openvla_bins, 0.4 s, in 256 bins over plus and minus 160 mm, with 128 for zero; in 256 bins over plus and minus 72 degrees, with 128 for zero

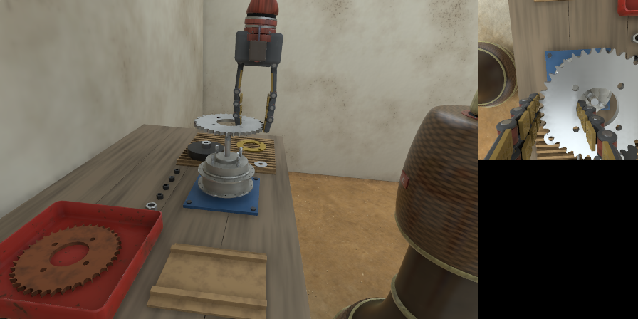R 31 -88 609, -6 92 40, -99 -9 7, 50. Camera 356, 6 -91 -40

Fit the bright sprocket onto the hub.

127 154 140 128 128 128 79
